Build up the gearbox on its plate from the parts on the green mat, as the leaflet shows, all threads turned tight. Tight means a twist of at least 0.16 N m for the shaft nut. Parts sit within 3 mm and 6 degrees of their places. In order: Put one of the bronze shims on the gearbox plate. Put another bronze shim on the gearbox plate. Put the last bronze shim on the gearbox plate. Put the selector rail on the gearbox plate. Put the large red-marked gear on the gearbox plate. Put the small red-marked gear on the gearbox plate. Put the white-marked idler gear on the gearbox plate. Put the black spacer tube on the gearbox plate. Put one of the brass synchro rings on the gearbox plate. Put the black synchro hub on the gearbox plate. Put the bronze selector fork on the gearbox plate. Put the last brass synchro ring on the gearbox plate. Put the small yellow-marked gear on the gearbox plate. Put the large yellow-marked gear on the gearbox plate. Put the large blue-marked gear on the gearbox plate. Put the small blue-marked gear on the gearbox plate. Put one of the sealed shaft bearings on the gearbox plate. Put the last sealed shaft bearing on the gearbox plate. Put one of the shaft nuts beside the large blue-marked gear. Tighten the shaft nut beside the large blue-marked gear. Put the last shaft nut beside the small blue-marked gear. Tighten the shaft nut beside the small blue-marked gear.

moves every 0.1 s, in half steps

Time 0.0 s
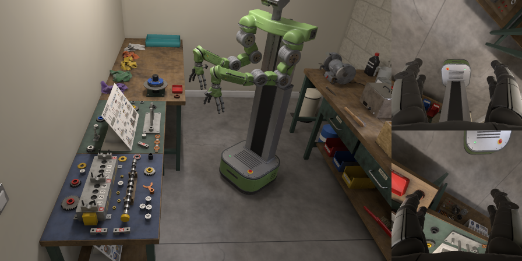C535 R511758763500600500563500422126t518426647i518574647m482574647r482426647e579723785 L538758680500600500437500578126t518574647i518426647m482426647r482574647e611710701

R503498500 L503498500
R503494500 L503494500
R503482500e499484499 L503482500e499484499
R503466500e499468499 L503466500e499468499
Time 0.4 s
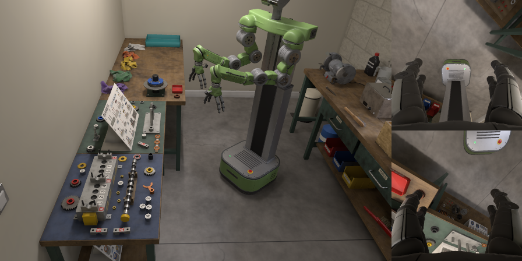C535 R511755763500600500563500422126t518426647i518574647m482574647r482426647e579721785 L538755680500600500437500578126t518574647i518426647m482426647r482574647e611709701

R503452500e499456499 L503452500e499456499
R504446502e499450499 L503446500e499452499
R503450500e499452499 L503450500e499452499
R503452500e499454499 L503454500e499454499
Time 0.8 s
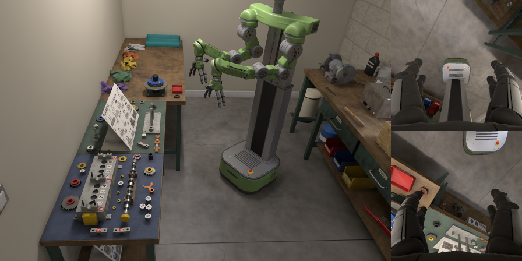C535 R511744763500600500563500422126t518426647i518574647m482574647r482426647e579711785 L538744680500600500437500578126t518574647i518426647m482426647r482574647e611699701

R503454500e499456499 L503456500e499456499
R503456500e499458499 L503456500e499456499
R503460500e499462499 L503460500e500460500
R503470500e499470499 L504470502e501466499
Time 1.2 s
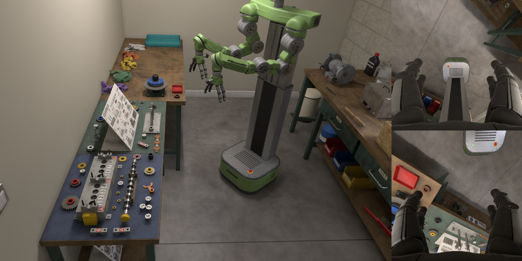C535 R511735763500600500563500422126t518426647i518574647m482574647r482426647e579701785 L538735680500600500437500578126t518574647i518426647m482426647r482574647e611689701

R503486500e500484500 Le501482499
Re500496500
hold
hold
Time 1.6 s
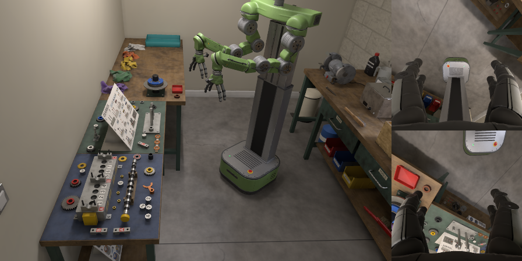C535 R511735763500600500563500422126t518426647i518574647m482574647r482426647e579699785 L538735680500600500437500578126t518574647i518426647m482426647r482574647e611687701

hold
R488498519499514501500
R471498542498530504500
R463498569497542506500 L503498500
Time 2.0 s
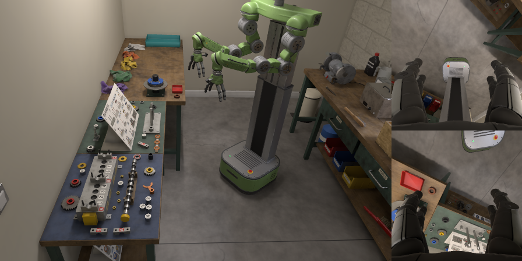C535 R506735769499600499551500414126t518426647i518574647m482574647r482426647e578700786 L538735680500600500437500578126t518574647i518426647m482426647r482574647e611687701

R462498589497552508500
R475496604497554511500e500516524
R492492610498552513500e514510525
R506490611499548514500
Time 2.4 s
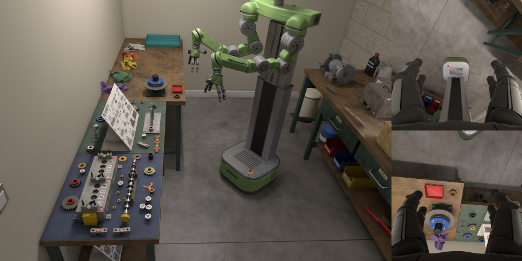C535 R501734792490600498514499401126t518426647i518574647m482574647r482426647e577704791 L538735680500600500437500578126t518574647i518426647m482426647r482574647e611687701

R510486610501546516500e522512518
R507484609502544517500
R503480608503542519500
R496478606506540522500
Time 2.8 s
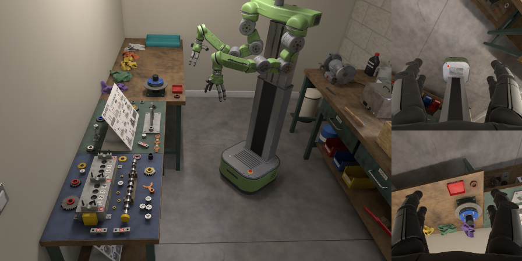C535 R502731815477597504481499402126t518426647i518574647m482574647r482426647e581707795 L538735680500600500437500578126t518574647i518426647m482426647r482574647e611687701

R488476600507538523500
R488478582508532520500
R489482559506524516500
R496488531505512509500
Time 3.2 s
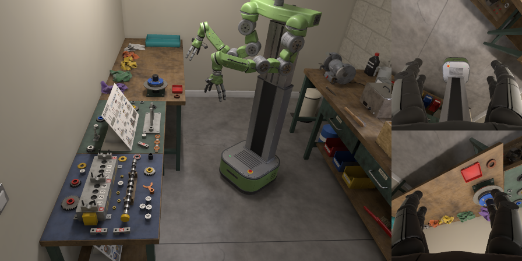C535 R499727832467593514461500408126t518426647i518574647m482574647r482426647e579712798 L538735680500600500437500578126t518574647i518426647m482426647r482574647e611687701

R502494509504504504500
hold
R503498497
hold
hold
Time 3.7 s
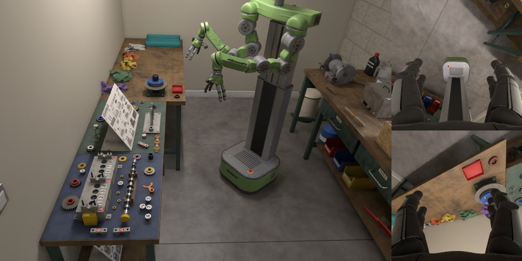C535 R499727832466593515460501408126t518426647i518574647m482574647r482426647e579712798 L538735680500600500437500578126t518574647i518426647m482426647r482574647e611687701

hold
R504496499 L506496500
hold
hold
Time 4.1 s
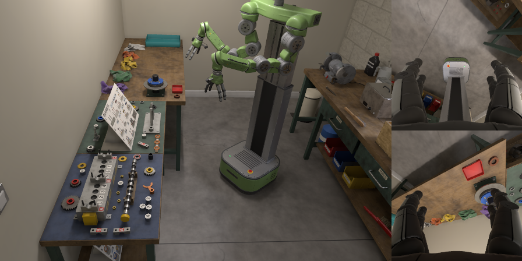C535 R499726832466593515460501408126t518426647i518574647m482574647r482426647e579712798 L539734680500600500437500578126t518574647i518426647m482426647r482574647e612687701

hold
hold
B501500500
B505499498
B511498496
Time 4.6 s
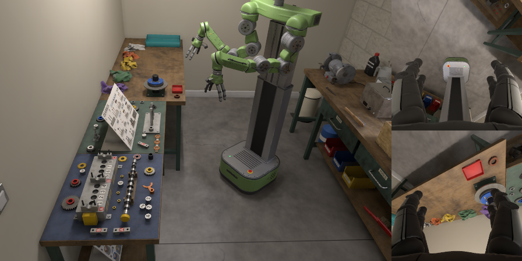C535 R499726832466593515460500408126t518426647i518574647m482574647r482426647e578712798 L538734680500600500438500578126t518574647i518426647m482426647r482574647e611687700

B518496495
B523495493
B529494491
B534493489
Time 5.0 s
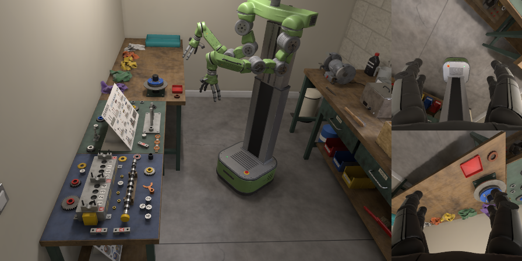C535 R491726831466593516458500409126t518426647i518574647m482574647r482426647e570712795 L528734678500600500439500579126t518574647i518426647m482426647r482574647e601687697

B538492488
B542491487
B546490485
B550489484
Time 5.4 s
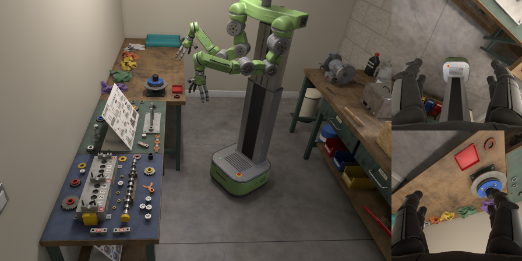C535 R478726828467593517455500411126t518426647i518574647m482574647r482426647e555712790 L508734675500600500442500582126t518574647i518426647m482426647r482574647e581687690

B553488483
B555488483
B556487482
B557487482
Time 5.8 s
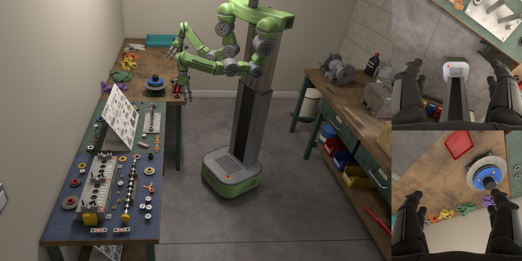C535 R459726826468593519450501413126t518426647i518574647m482574647r482426647e535712784 L481734671500600500447500585126t518574647i518426647m482426647r482574647e556687683

B559487482
L504498502 B559487482
B557487482
B556488482
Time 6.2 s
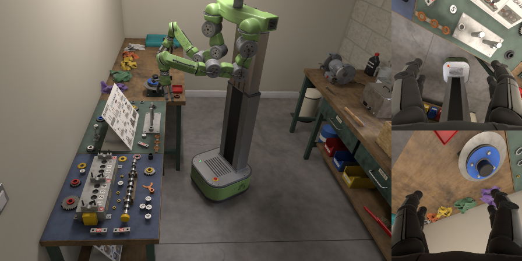C535 R439726825469593521445501416126t518426647i518574647m482574647r482426647e513712779 L453734669500600500451500587126t518574647i518426647m482426647r482574647e528687677

B555488482
B552489483
B549489485
R506498500 B545490486
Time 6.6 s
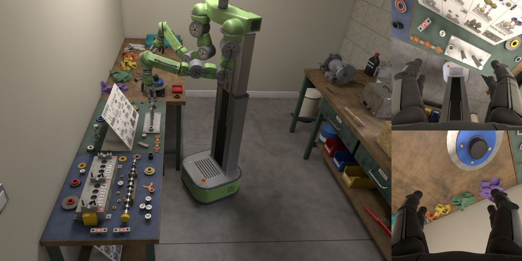C535 R422726825470593523441501419126t518426647i518574647m482574647r482426647e493712775 L427735669500600500456500590126t518574647i518426647m482426647r482574647e503687673

B541491487
B537492488
B533493490
B527494491
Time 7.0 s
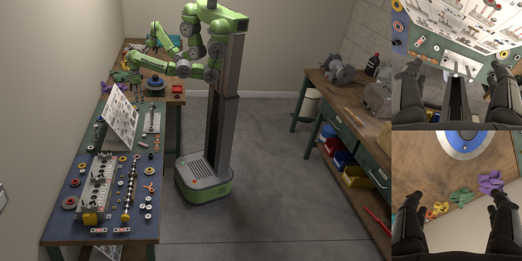C535 R409726826471593524438501421126t518426647i518574647m482574647r482426647e478712773 L409734669500600500459500591126t518574647i518426647m482426647r482574647e485687671

B522496493
B516497495
B510498497
hold
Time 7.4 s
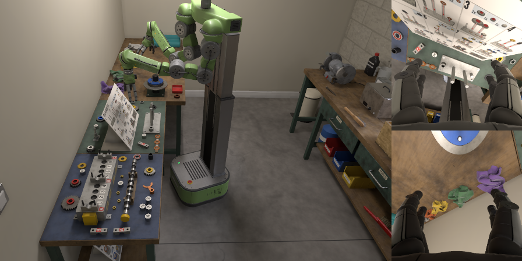C535 R403726826471593524437501422126t518426647i518574647m482574647r482426647e472712772 L400735670500600500461500592126t518574647i518426647m482426647r482574647e477687670

hold
hold
hold
hold
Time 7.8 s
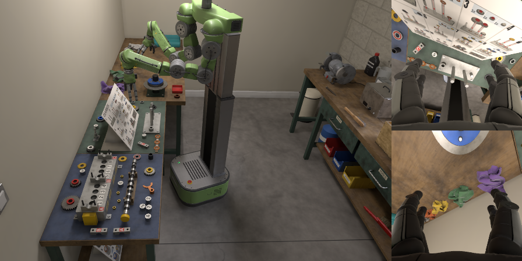C535 R404726827471593524437500422126t518426647i518574647m482574647r482426647e471712772 L401734670500600500461500592126t518574647i518426647m482426647r482574647e476687670

hold
L514508495501486499500
L534516490501470499500
L556522487503454497500
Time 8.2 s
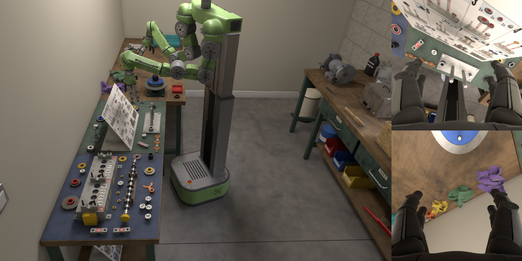C535 R403727826471593524437501422126t518426647i518574647m482574647r482426647e471712772 L403736669501600501451500587126t518574647i518426647m482426647r482574647e479689669

L570524488503442494500
L574526489503436494500
L568526492504434496500
L564526496504432496500
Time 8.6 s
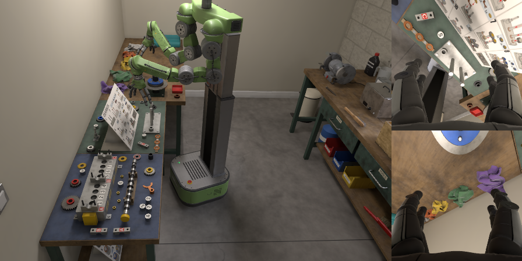C535 R404726826471593524437500422126t518426647i518574647m482574647r482426647e471712772 L418742667502600504418499557126t518574647i518426647m482426647r482574647e491697668

L564522499504432496500
L567518499503434497500
L569512499504436499500
L575506499504436499500
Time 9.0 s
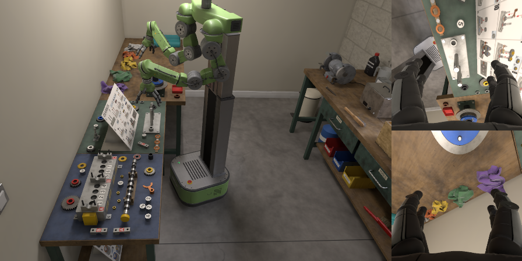C535 R403726827471593524437501422126t518426647i518574647m482574647r482426647e471712772 L432746667500600508400499510126t518574647i518426647m482426647r482574647e506705668

L579502498506434497500
L584496500507434499500
L584492500506438500500e587510510
L574490501504450499500e577500511
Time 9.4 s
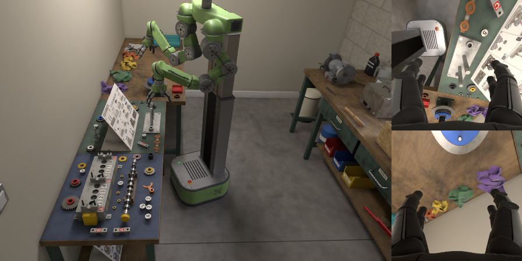C535 R403726826471593524437501422126t518426647i518574647m482574647r482426647e471712772 L449745667494599511408499462126t518574647i518426647m482426647r482574647e524710670

L557490500503462500500e558498510
L531496499503478500500
L510500499501494499500
hold
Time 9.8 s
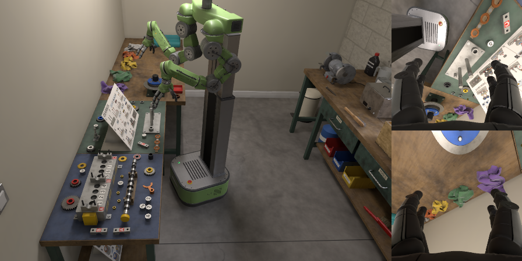C535 R404726827471593524437500422126t518426647i518574647m482574647r482426647e471712773 L456744667492599512416499446126t518574647i518426647m482426647r482574647e532710671

hold
hold
hold
hold
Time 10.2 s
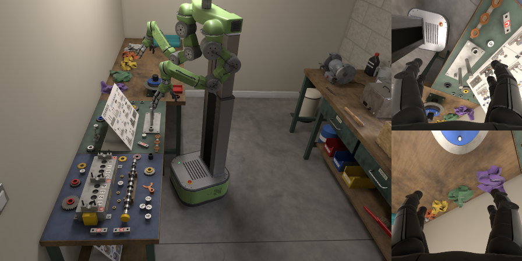C535 R403726826471593524437501422126t518426647i518574647m482574647r482426647e471712773 L456744667492599512416500446126t518574647i518426647m482426647r482574647e532709671

L501500499
hold
hold
hold
L486514502507502505500t500494500i500506500m500506500r500494500
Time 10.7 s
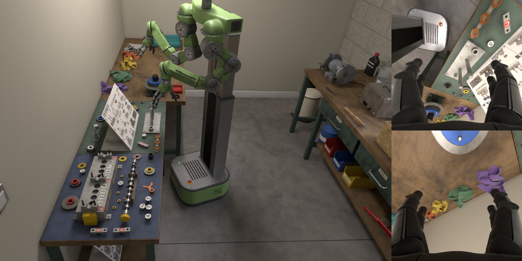C535 R403726826471593524437501422126t518426647i518574647m482574647r482426647e471712773 L456744667492599512416500446126t518574647i518426647m482426647r482574647e532709671

L466530504514504509500t500489500i500511500m500511500r500489500
L445542502521508514500t500488500i500512500m500512500r500488500
L431548498526512517500t500491500i500511500m500511500r500489500
L427546485529514517500t500494500i500511500m500511500r500489500
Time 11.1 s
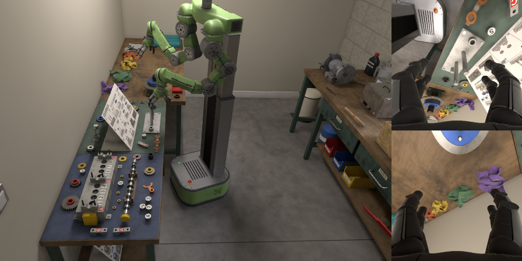C535 R403726827471593524437500422126t518426647i518574647m482574647r482426647e471712773 L445752668486595526413500451106t518561647i518439647m482439647r482561647e524718669

L429540470529516517500t500495500i500511500m500511500r500489500
L443530452526522514500t500495500i500511500m500511500r500489500
L461522439521526511500t500493500i500511500m500511500r500489500
L485524438517530509500t500492500i500511500m500511500r500489500
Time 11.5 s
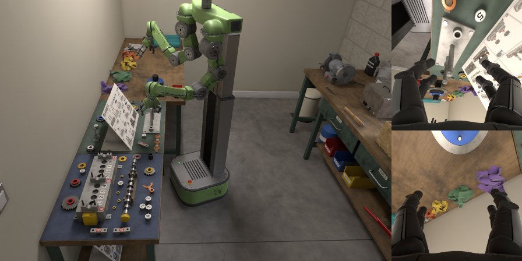C535 R403726826471593524437500422126t518426647i518574647m482574647r482426647e471712773 L432759660484587547406501466086t518554647i518452647m482452647r482548647e510720662

L507532445514532506500t500492500i500511500m500511500r500489500
L527546462510534502500t500492500i500505500m500505500r500495500
L539556475507536502500t500491500i500505500m500505500r500495500
L548566484506536503500t500491500
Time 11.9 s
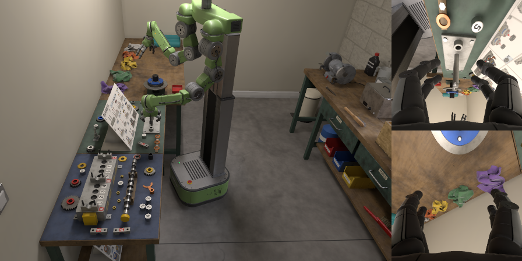C535 R403726826471593524437501422126t518426647i518574647m482574647r482426647e471712773 L436769651495582558400501491067t518544647i518461647m482461647r482539647e504718656

L550570493504534502500t500501500
L543564496503526500500t500490498i500520496m500520496r500480496
L528552499500516500500t500497500i500501500m500501500r500499500
L516530499500508500500t500488499i500512498m500512498r500488498
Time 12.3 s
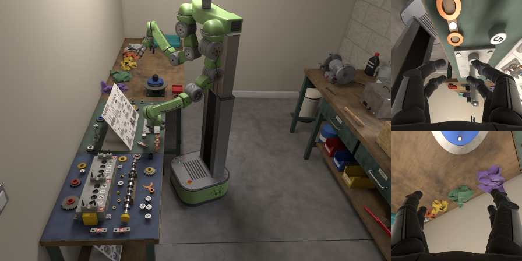C535 R403726826471593524437501422126t518426647i518574647m482574647r482426647e471712773 L444782650506580560401500511047t518535646i518473645m482473645r482527645e503719655

Lt500501500i500491501m500491501r500509501
Lt500502500
hold
hold
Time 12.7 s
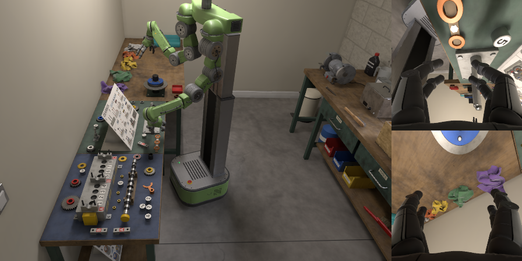C535 R403726826471593524437501422126t518426647i518574647m482574647r482426647e471712773 L445784650507580560401500512054t518536646i518465646m482465646r482535646e503719655

hold
L501518499
L501538499
L503548497
